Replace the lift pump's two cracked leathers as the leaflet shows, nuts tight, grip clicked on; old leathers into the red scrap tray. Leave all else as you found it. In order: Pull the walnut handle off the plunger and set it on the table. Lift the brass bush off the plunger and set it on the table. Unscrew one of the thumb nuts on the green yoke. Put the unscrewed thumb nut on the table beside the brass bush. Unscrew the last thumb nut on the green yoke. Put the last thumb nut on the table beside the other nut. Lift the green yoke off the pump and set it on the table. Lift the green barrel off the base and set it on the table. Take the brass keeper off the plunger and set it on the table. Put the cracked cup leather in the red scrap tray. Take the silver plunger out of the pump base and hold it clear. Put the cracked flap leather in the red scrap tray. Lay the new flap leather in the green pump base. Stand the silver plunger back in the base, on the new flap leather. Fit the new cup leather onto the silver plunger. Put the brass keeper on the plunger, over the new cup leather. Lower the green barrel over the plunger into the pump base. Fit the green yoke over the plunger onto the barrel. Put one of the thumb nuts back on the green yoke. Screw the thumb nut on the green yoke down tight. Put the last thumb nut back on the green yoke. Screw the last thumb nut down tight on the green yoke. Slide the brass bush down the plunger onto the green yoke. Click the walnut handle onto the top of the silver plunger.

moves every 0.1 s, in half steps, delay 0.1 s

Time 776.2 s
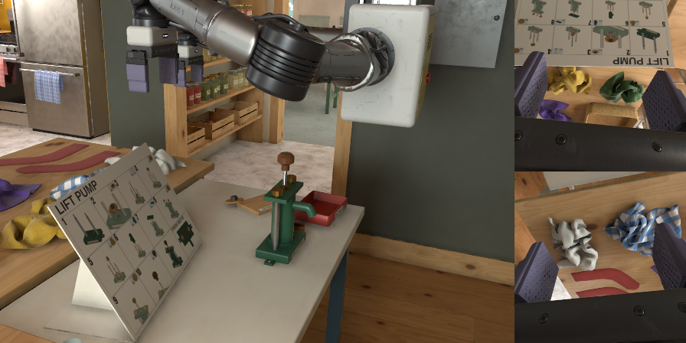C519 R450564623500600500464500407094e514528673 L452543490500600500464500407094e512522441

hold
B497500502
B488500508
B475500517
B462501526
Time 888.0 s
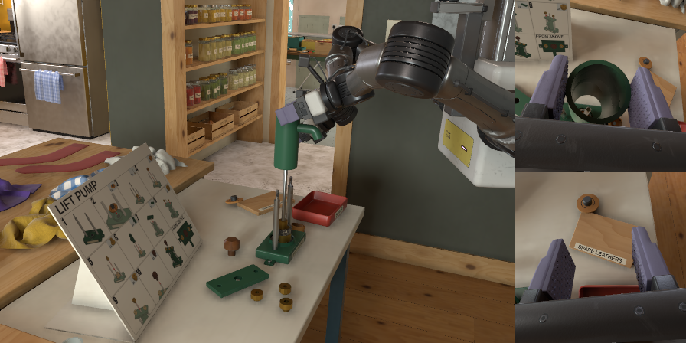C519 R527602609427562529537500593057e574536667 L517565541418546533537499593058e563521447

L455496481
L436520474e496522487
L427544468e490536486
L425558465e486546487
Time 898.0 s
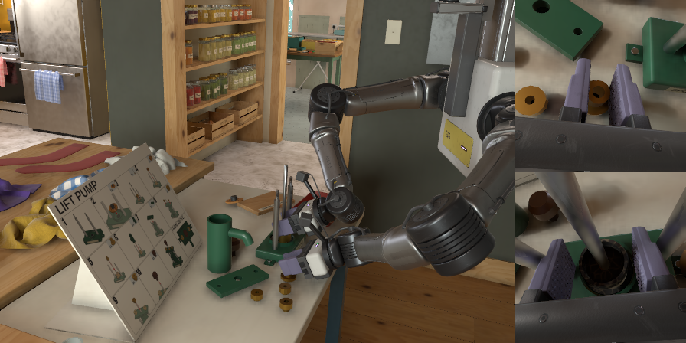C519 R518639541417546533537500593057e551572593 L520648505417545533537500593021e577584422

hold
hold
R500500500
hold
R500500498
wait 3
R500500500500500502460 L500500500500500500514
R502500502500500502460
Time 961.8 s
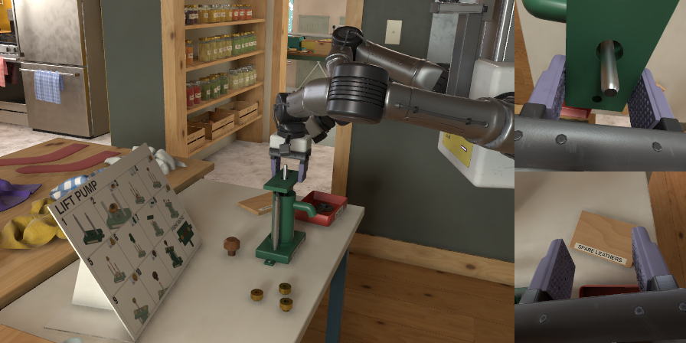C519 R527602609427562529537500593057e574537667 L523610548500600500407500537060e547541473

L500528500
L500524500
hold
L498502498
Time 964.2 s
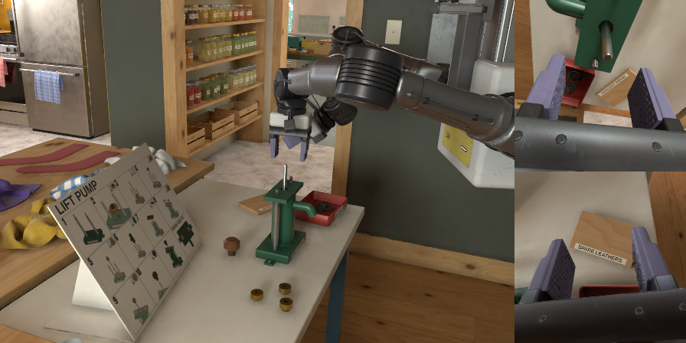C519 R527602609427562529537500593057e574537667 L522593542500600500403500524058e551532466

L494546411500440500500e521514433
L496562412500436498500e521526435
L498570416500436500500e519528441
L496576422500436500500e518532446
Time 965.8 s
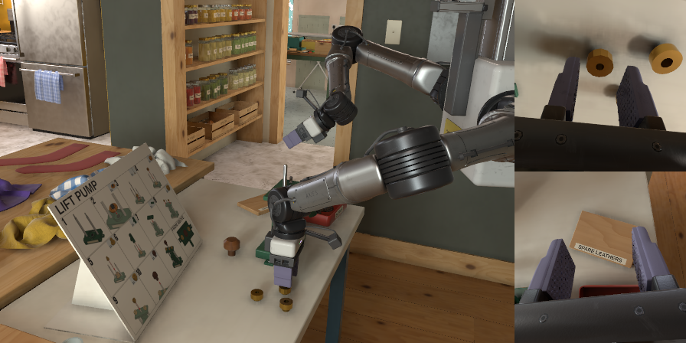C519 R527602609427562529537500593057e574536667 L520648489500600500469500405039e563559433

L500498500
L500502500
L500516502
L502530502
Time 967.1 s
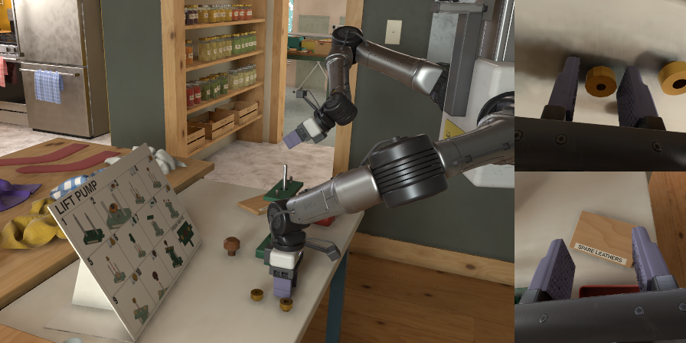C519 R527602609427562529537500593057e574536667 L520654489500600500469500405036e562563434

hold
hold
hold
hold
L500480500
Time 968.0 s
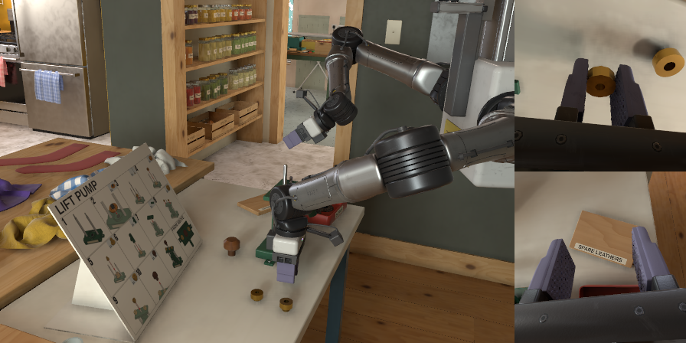C519 R527602609427562529537500593057e574537667 L521644491500600500477500403025e563559433

L537424564500440498500e491462517
L537432572500436498500e485460526
L534434578500434500500e479464537
L533436582500434500500e475464546
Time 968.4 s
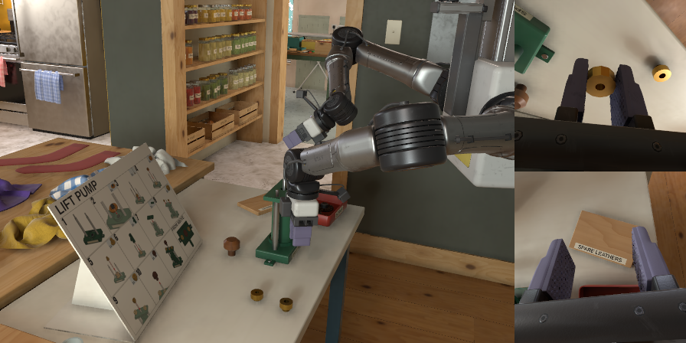C519 R527602609427562529537500593057e574537667 L529629505500600500519500402025e561550436

L529440583502434500500e474466552
L524444586502434500500e472466560
L518444589502432500500e473464566
L509444591500434498500e474462574
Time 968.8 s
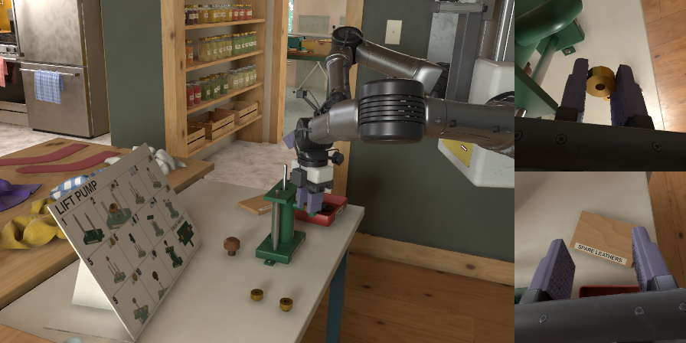C519 R527602609427562529537500593057e574537667 L535616522499600500562500422025e556543446

L499446591500434498500e477462579
L486450593500434500500
L473454589502438500500
L459466576502456500500
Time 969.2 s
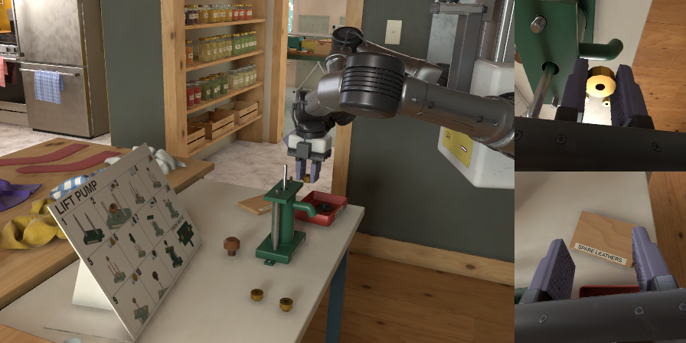C519 R527602609427562529537500593057e574537667 L534605542500600499591499459025e551535463

L452480558500474500500
L463498536
L479510516
L491512502
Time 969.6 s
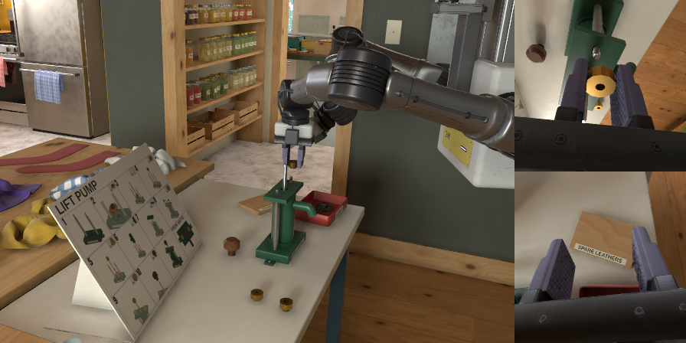C519 R527602609427562529537500593057e574537667 L526602552501600500597499475025e548534476

L498504500500500502500
hold
hold
L500514500
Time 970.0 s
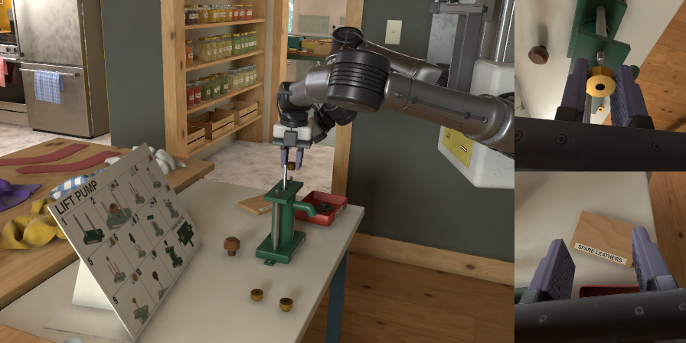C519 R527602609427562529537500593057e574537667 L525603553500600500597500475025e547535477

L500526500
L500530500
L500526500
L500522500
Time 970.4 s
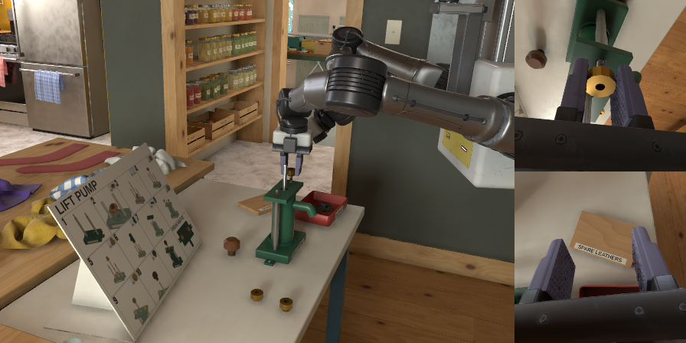C519 R527602609427562529537500593057e574537667 L525608553500600499597500475025e547538477

L500518498
L500510500
L500504500
hold
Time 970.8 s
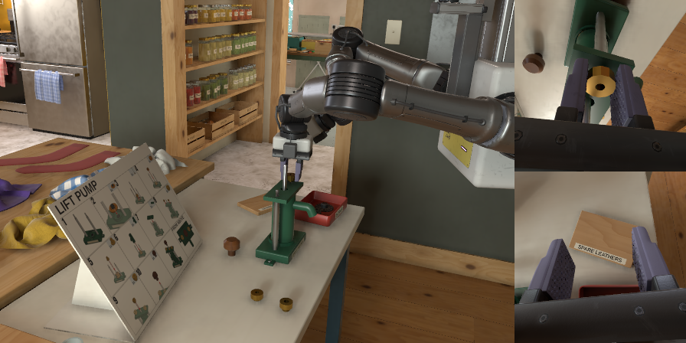C519 R527602609427562529537500593057e574537667 L525611552500600499597500475025e546540478

hold
L500502500500550500500e500500498
L500502500500600500500
L500502500500622500500
L500502500500624500500e497518493
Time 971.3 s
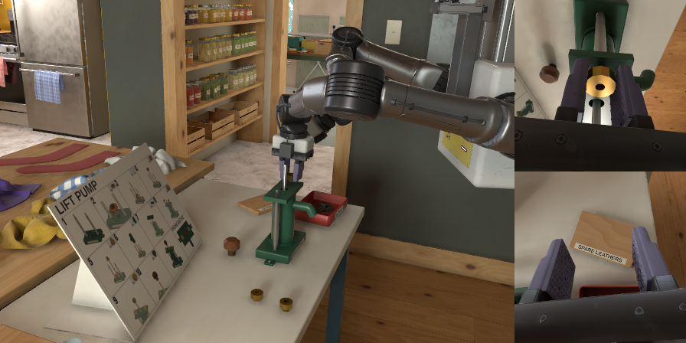C519 R527602609427562529537500593057e574537667 L525611552500600500583500444025e546540477

L498502500500626500500
L498502500500624500500e499512496
L498502500500622500500
L498502500500624500500
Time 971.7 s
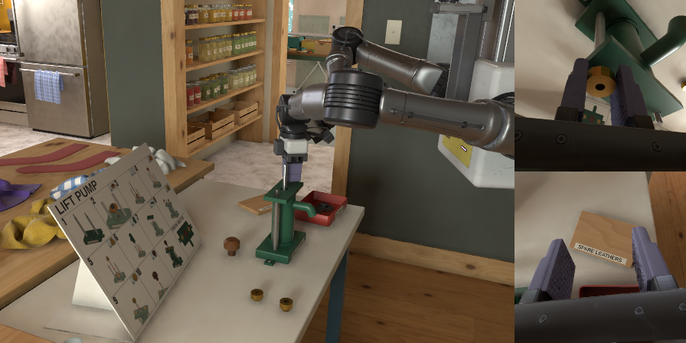C519 R527602609427562529537500593057e574537667 L525611552500600500509500400025e546544476

L498502500500624500500e498512498
L498502500500624500500
L500502500500624502500
L500502500500624502500e498510500
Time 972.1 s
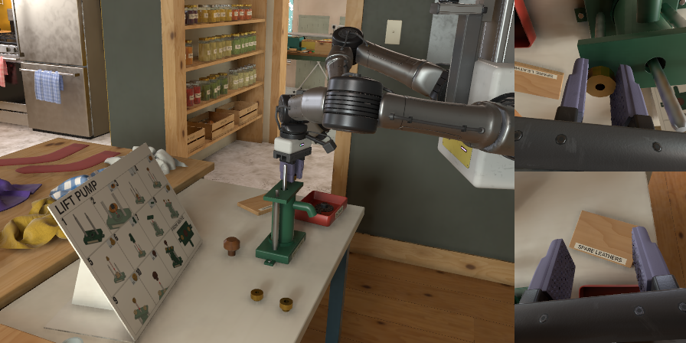C519 R527602609427562529537500593057e574537667 L525611552500600500428500431025e545547475

L500502502498624500500
L500502502498624502500
L500502502500624502500e498512500
L500502500500624500500
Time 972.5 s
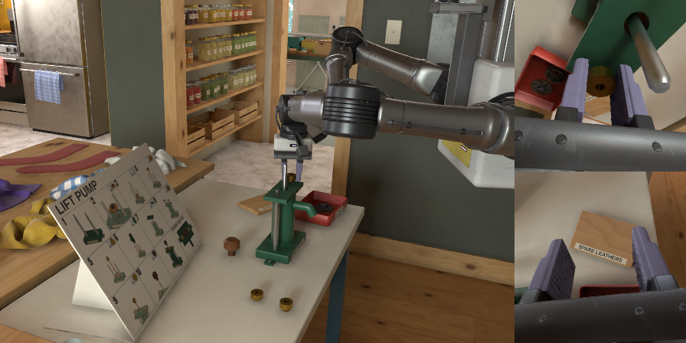C519 R527602609427562529537500593057e574537667 L525611552500600500401500513025e545549475

L500502500500624500500e500504498
L500502500500626502500
L500502500500626502500
L500502500500624500500e498510502
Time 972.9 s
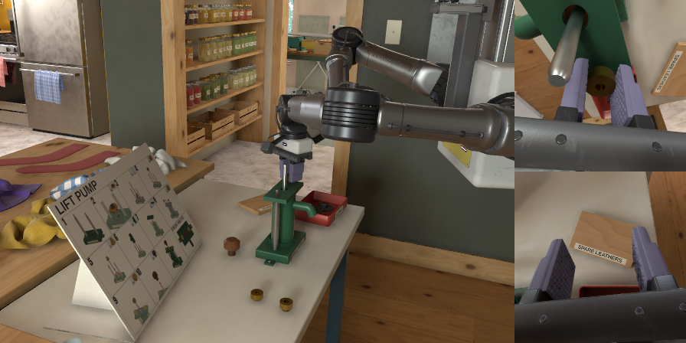C519 R527602609427562529537500593057e574537667 L525611552500600500449500586025e545551474

L500502500500624500500
L500502500500624502500
L500502500500624500500e500506500
L500502500500616500510
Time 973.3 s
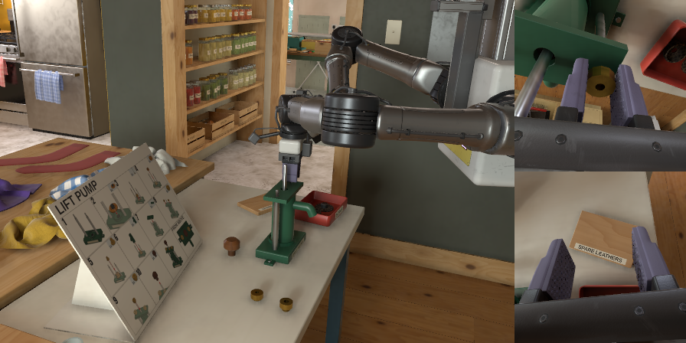C519 R527602609427562529537500593057e574536667 L525611552500600500535500594025e545553474

L500502500500574500500
L500502500500528500500
hold
L500500500500492500500
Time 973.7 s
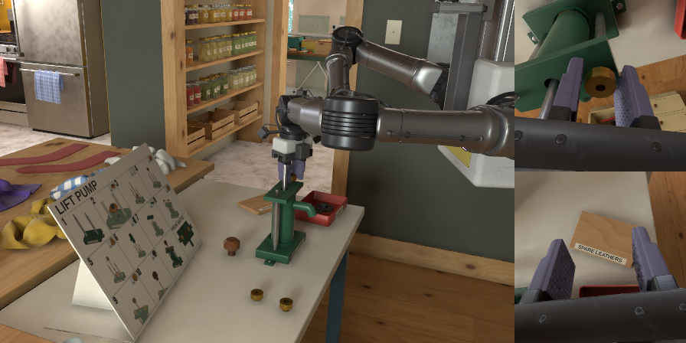C519 R527602609427562529537500593057e574537667 L525612552500600500579500561035e545554474

L500498500500452500500
L500498500500406500500e499492504
L500500500500382500500
L500500500500378500500e502486500
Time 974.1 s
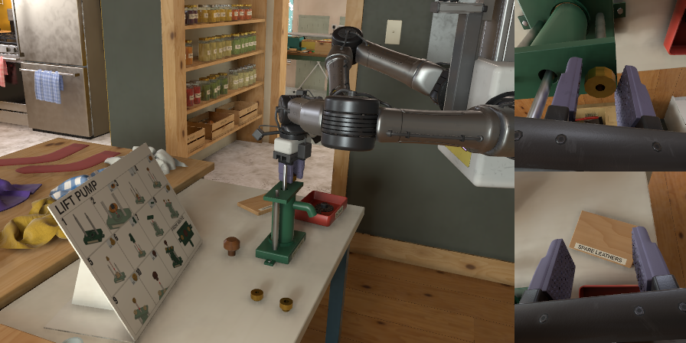C519 R527602609427562529537500593057e574537667 L525612552500600500555500584035e545553474

L500502500500378500500
L500498500500378500500
L500498500500378500500e500492502
L500500500500378500500
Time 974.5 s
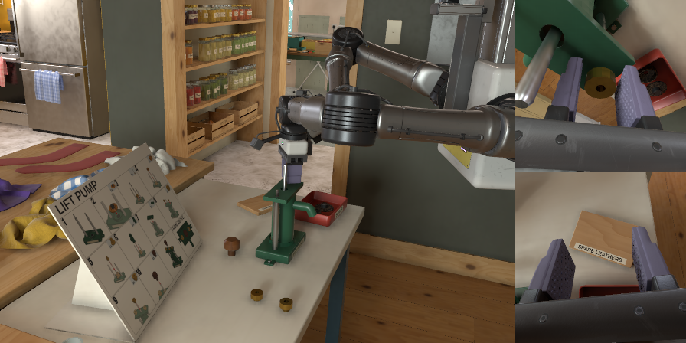C519 R527602609427562529537500593057e575537667 L525612552500600500470500595035e545552474

L500500500500378500500e502486502
L500502500500378500500
L500500500500378500500
L500498500500378500500e499492504
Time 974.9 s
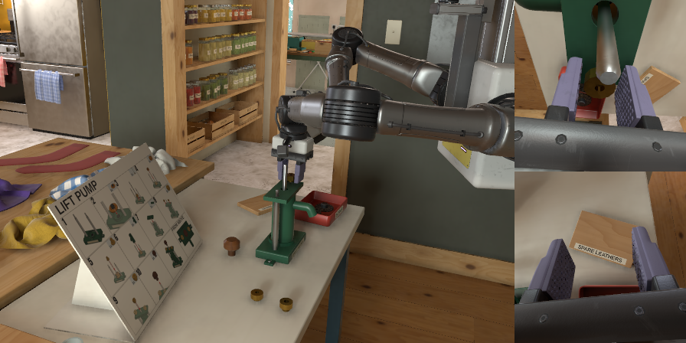C519 R527602609427562529537500593057e574537667 L525612552500600500407500538035e545550475

L500500500500378500500
L500500500500378500500e502484502
L500502500500378500500
L500498500500380500500
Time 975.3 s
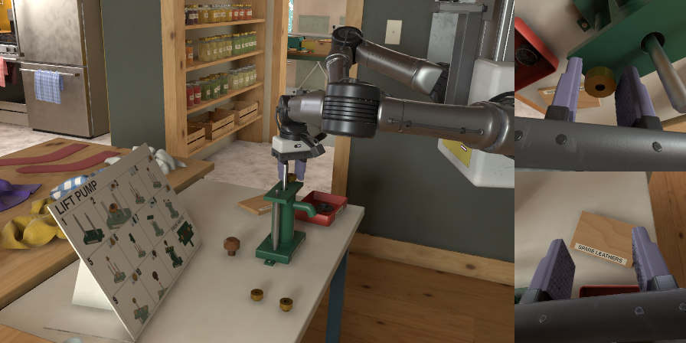C519 R527602609427562529537500593057e574537667 L525612552500600500412500452035e545548475

L500500500502380500500e502486502
L500500500502378500500
L500500500500378500500
L500500500500378500500e501488504
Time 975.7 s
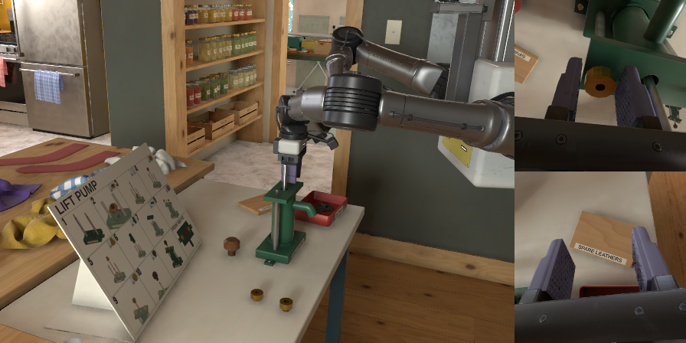C519 R527602609427562529537500593057e574537667 L525612552500600500481500402035e545545476

L500500500500378500500
L500500500502378500500e503480505
L500500500502378500500
L500498500500386500465
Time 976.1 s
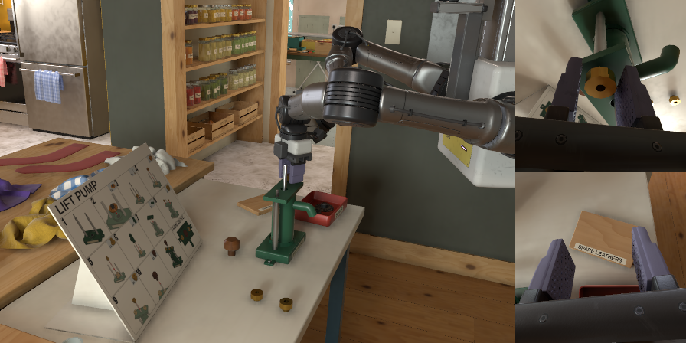C519 R527602609427562529537500593057e574537667 L525612552500600500564500423035e546542477

L500500500500418498500
L500500500500454500500
L500500500500482500500
L500500500
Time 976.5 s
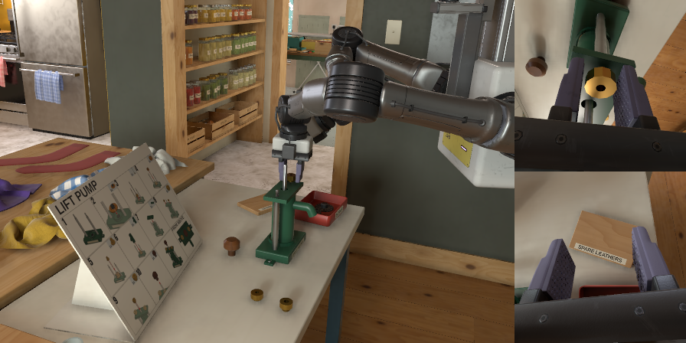C519 R527602609427562529537500593057e574537667 L525612552500600500596500473028e546541477

hold
hold
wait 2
L500500500500550500500e500500500
L500500500500600500500
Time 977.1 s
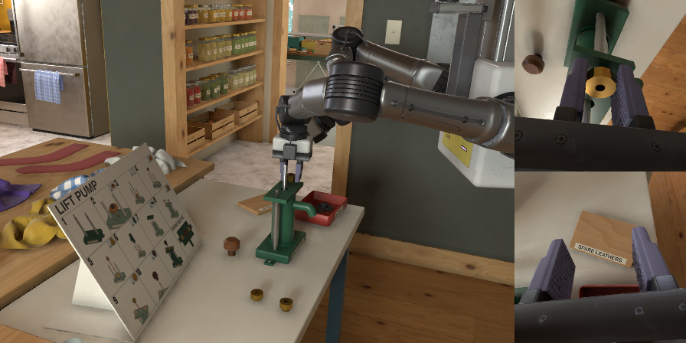C519 R527602609427562529537500593057e574537667 L525612552500600500597500475026e546541477

L500500500500622500500
L500500500500622500500e497518495
L500500500500624500500
L500500500500624500500e498510498
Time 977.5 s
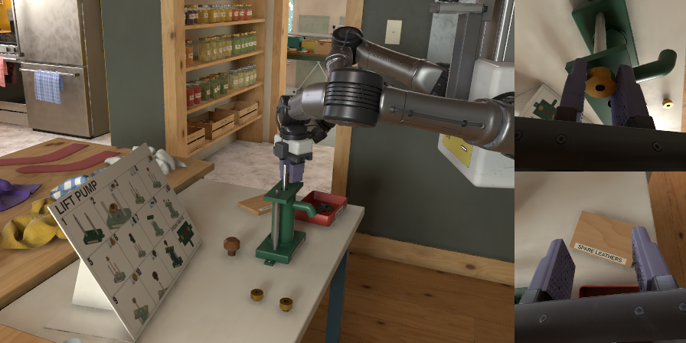C519 R527602609427562529537500593057e574537667 L525612552500600500551500414026e546543476

L500500500500624500500
L500500500500624500500
L500500500500624500500e498514498
L500500500500624502500
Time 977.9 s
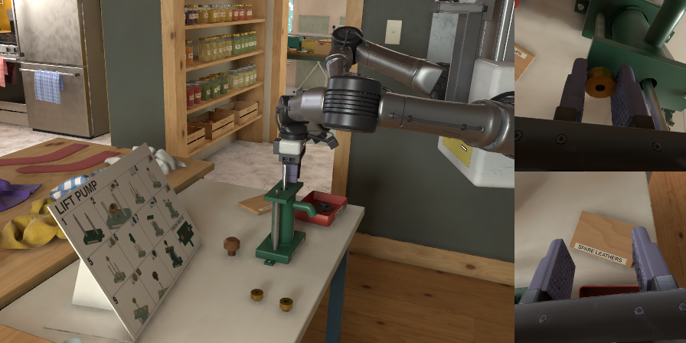C519 R527602609427562529537500593057e574537667 L525612552500600500465500406026e545546475

L500500500500624502500e500506500
L500500500500624500500
L500500500498624500500
L500500500500624502500e498508500
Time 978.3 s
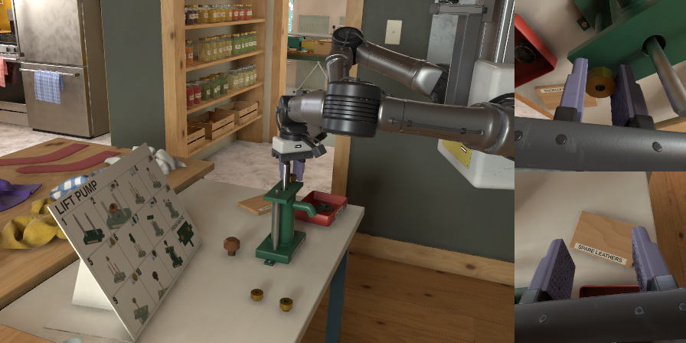C519 R527602609427562529537500593057e574537667 L525612552500600500405500469026e545548475

L500500500500624500500
L500500500500624500500
L500500500500624500500e500504498
L500500500500624500500
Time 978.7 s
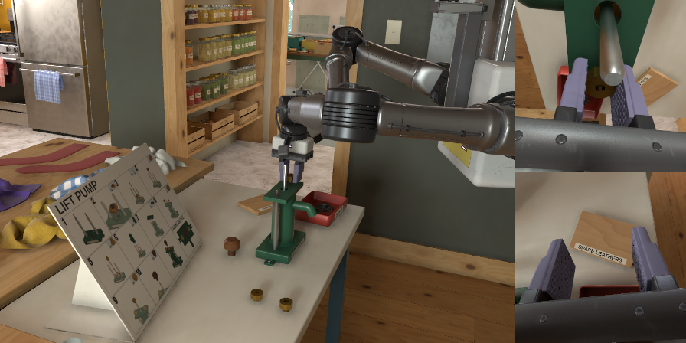C519 R527602609427562529537500593057e574537667 L525612552500600500416500555026e545551474

L500500500500624502500
L500500500500624502500e500506498
L500500500500624500500
L500500500498624500500
